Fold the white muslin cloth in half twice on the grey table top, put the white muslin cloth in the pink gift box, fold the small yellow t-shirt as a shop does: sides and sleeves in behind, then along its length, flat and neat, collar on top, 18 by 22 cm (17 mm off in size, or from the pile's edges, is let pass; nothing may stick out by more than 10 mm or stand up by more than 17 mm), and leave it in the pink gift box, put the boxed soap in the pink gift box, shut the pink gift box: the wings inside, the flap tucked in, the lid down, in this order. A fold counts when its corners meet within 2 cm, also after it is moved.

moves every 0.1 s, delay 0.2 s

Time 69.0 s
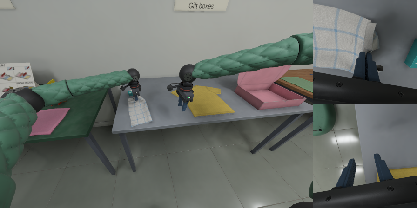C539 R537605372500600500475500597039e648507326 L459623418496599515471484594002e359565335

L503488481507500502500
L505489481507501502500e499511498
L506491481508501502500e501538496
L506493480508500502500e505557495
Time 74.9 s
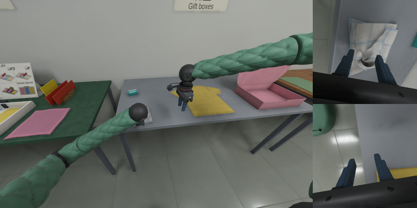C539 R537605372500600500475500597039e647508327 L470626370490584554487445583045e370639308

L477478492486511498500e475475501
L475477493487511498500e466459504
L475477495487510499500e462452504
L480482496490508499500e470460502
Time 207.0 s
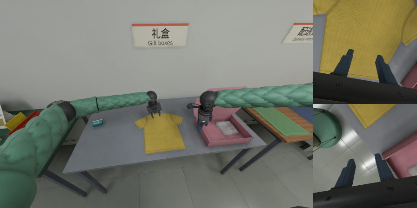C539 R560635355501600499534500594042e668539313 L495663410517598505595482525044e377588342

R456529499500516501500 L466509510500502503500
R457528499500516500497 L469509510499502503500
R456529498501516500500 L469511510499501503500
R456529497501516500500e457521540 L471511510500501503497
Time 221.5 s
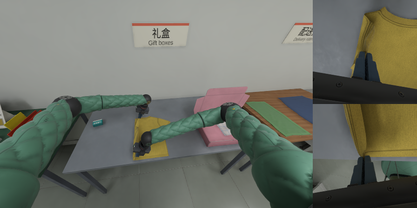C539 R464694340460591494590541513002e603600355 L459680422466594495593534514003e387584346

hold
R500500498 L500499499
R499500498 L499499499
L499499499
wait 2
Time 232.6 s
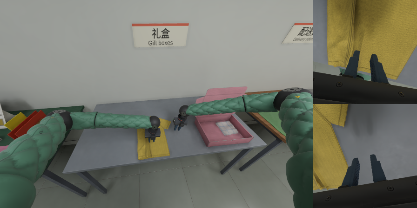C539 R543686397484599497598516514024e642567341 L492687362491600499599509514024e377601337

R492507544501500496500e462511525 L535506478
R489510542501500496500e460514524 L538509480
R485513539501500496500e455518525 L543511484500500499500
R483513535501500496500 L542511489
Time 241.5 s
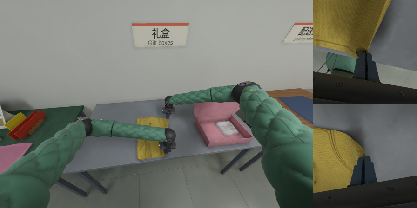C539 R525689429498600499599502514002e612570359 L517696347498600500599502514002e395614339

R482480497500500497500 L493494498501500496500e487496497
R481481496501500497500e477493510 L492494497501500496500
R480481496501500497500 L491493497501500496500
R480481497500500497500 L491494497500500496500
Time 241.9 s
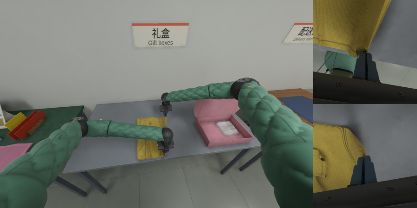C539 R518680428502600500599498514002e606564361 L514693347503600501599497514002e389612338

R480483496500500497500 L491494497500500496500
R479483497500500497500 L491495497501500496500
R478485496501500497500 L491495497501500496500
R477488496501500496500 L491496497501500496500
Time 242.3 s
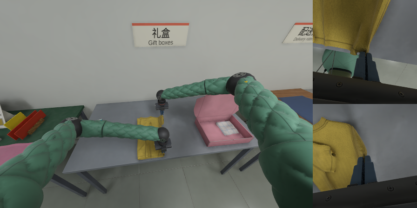C539 R510673427506600501599494514002e601559364 L511691346509600501599491514002e383612335

R476492496501500496500e467499509 L490497498501500495500
R476496496501500495500 L490498497501500494500
R476500496501500494500 L490499498501500493500
R477505495501500493500 L491501497501500493500
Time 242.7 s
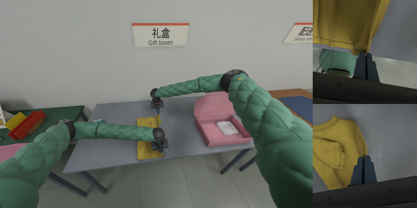C539 R500669426511599502598489514002e590557366 L507691345515599503598485514002e375612330

R478505496501500493500 L491500498501500493500
R478507496501500493500 L492500497501500492500
R479508496501500493500 L492500498501500492500
R479509496502500493500e456511504 L492501497501500492500
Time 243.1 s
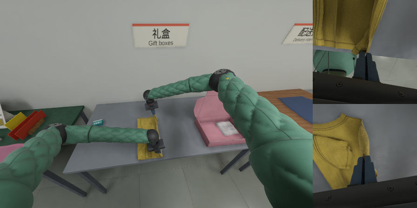C539 R492671425519598503597480514002e581559369 L504691345524597504596476514002e369613325

R479509496502500493500 L493501497501500491500
R481510496501500493500 L492502497501500491500
R482512496501500493500 L492502498502500491500e482501483
R483513497501500493500 L493504498502500491500e483500484
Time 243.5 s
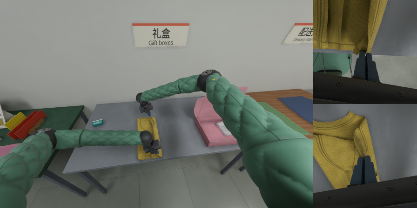C539 R482676424531595504594469513002e562561370 L500691344537593505592462513002e359615316

R483514497501500493500 L493505498502500490500
R484515497501500493500 L493505497501500490500
R483515496502499493500 L492505497501500491500
R483514496502499494500 L493504498501500492500
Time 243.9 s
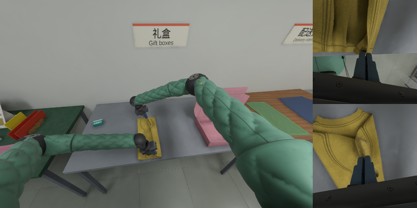C539 R476681423539592505591461513002e552566370 L498693344548588507587452512002e353616310

R484514496501500494500 L493505498501500492500
R485514497501500494500 L493505498501500492500
R484516497501500495500 L494505497502500492500
R487513497501500496500e468531488 L496504498502500493500
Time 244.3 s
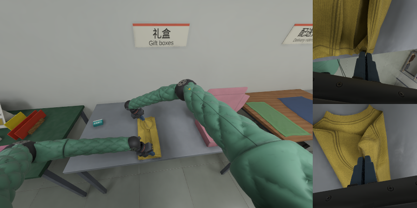C539 R469688422548588507587452512002e539573368 L494696344558581509580441512002e347617303

R491509497501500497500e478528489 L497503499501500495500
R496504498501500498500e483523492 L499502499
L501501498500500499500
L501499498
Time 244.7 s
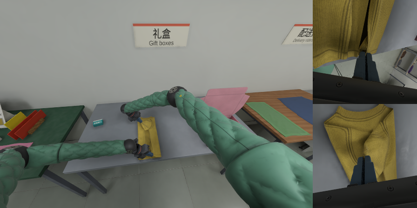C539 R463694421554584507583446512002e529582364 L492698343566574510573433510002e344617297

hold
hold
R501499499
L502499499
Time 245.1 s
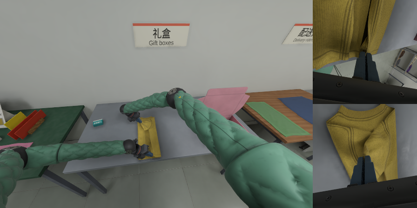C539 R462695421554584508583446512002e529582364 L492698343567574510573432510002e343617297

R503499499 L503499498
R504499499
hold
hold
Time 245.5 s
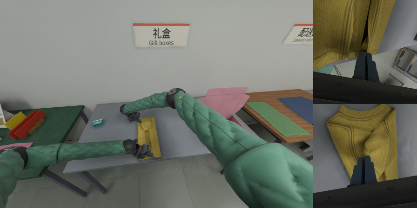C539 R462695421554584508583446512002e529582364 L492698343567574510573432510002e343617297

hold
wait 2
L502499499
hold
hold
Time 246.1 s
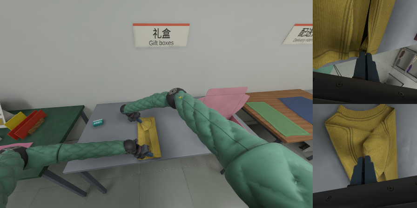C539 R463695421554584508583446512002e529582364 L492698343567574510573432510002e344618297

hold
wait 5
R499503499500500498500 L500501498500500499500
R497507499501499495500e478525487 L498503498500500497500
R496510497501499494500e475530485 L497504498501500496500
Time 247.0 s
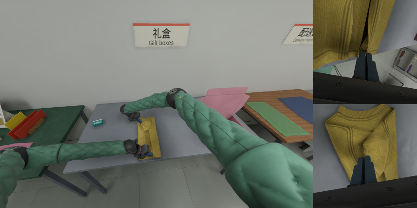C539 R463695421554584508583445512002e529582364 L492698343567574510573432510002e344618297

R498509497501500494500e476528485 L497503498501500496500
R499504498 L499502498
L500500499500500499500
hold
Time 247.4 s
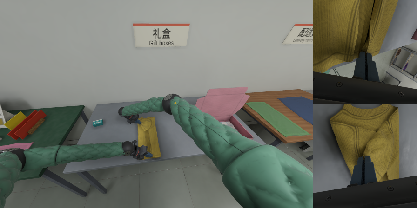C539 R461700421561579508578438511002e523591360 L491700343571570511569428510002e342618295

hold
L502499498
hold
R500498498
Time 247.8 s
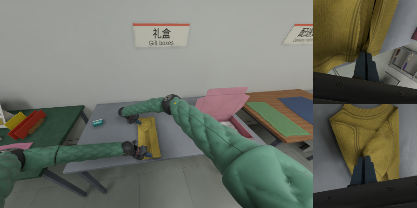C539 R461699421561579509578439511002e523590360 L490700343571570511569428510002e342618295

L502499498
hold
hold
hold
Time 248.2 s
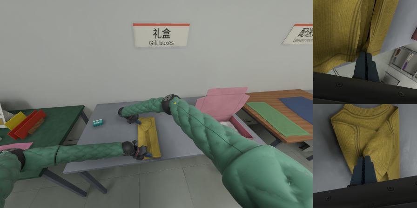C539 R461699421561579509578439511002e523590360 L491700343571570511569428510002e342618295

hold
R502497499500500500510 L502498498500500500510
R503496499500500500508 L503497498500500500509
R504496499 L504496499
R504496499500500500510 L504496499500501500505
R504496500 L504496499
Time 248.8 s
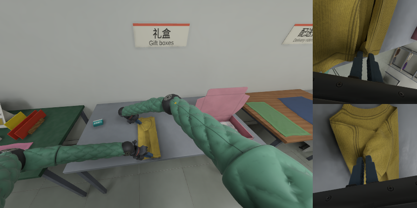C539 R462699421561579509578439511010e524590361 L491700343571570511569428510011e342618295

L503497499
R503498499
R502498498
hold
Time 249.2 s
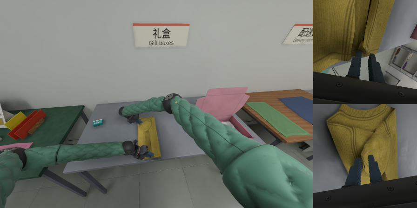C539 R462698421561579508578439512016e524589361 L492699343571569510569428509016e343618296

hold
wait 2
R496498498 L498498498
R491498497 L494497497
R486496496 L489495496500500501500
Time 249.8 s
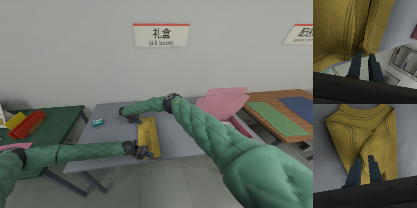C539 R462698421561579508578439511016e524589361 L492699343571569510569428509016e342617295

R485494497500500501500 L486493496500500502500e491485500
R485491496500500506500 L484490496499500506500
R489487497499500510500 L485487497499500510500
R493483499499500510500 L489484497499500511500
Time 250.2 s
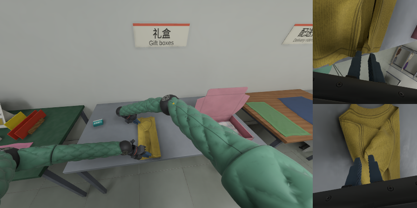C539 R456697420560580508579440512016e520590359 L487697342570571510570430510016e340615294

R494482498499500509500 L490483497498500510500
R494481498499500508500e504493503 L489482497498500509500
R494481498499500507500 L489483497499500508500
R495484498499500506500 L492486497499500506500
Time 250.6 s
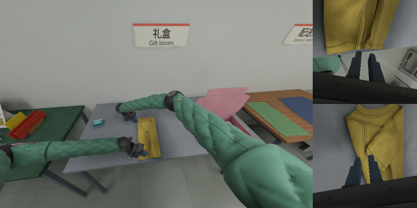C539 R452690419547588507587452513016e528584363 L480690341558581508581442512016e336607295

R497489498499500504500 L495491498499500504500
L499495499500500502500
L501498499
hold
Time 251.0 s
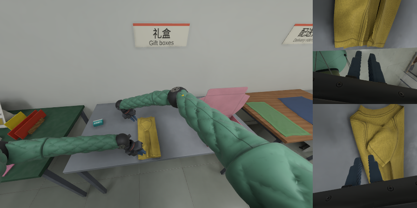C539 R450685419542591506590458513016e531581365 L477686341552585507584447512016e335604296

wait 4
L501499500
hold
hold
hold
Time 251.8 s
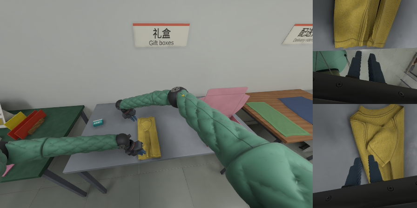C539 R450685419542591506590458513016e531581365 L477686341552585508584447512016e335604296

R508498496500500504505 L502499504499500505504
R515498494499500509509 L503499509499500511508
R521498495498500511500 L505499512498500513500e520494530
R520499494498500511505 L505500512498500513504e520493529
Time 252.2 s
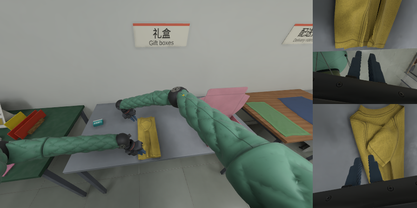C539 R452685419539592506591461513016e539580367 L478686343549587507586451512024e339604300

R518498493499500510500 L503500513498500513500e521493528
R515498493499500509500 L502500510499500512500
R509498495499500506500 L501499506499500508500
hold
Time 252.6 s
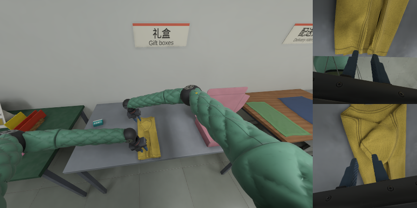C539 R458686417526596504595474514030e550580368 L478687347534594505593466513028e344602309

R500498498
hold
hold
hold
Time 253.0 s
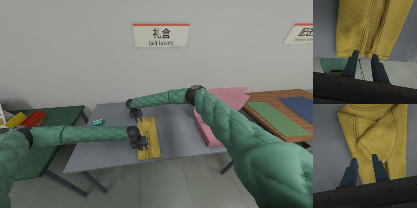C539 R460686416521598503597479514030e556580368 L478687349527596504595472514028e347601312

R503499500
R503499500 L502499499
hold
L501499499
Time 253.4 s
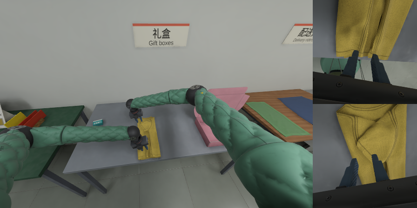C539 R461686416521598503597479514030e557580368 L478687349527596504595472514028e347601313

hold
hold
R514502498499500506505 L507504505499500508503
R526506498498500512510e540511497 L512509510498500516506
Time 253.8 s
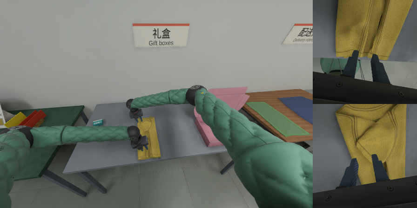C539 R461686416521598503597479514030e557580368 L479687349527596504595472514028e347602313

R536508499498500515500e549512496 L517511514497500519500
R532507498498500514500 L516510513498500519500
R519503498499500509500 L509505507499500512500
R505500498
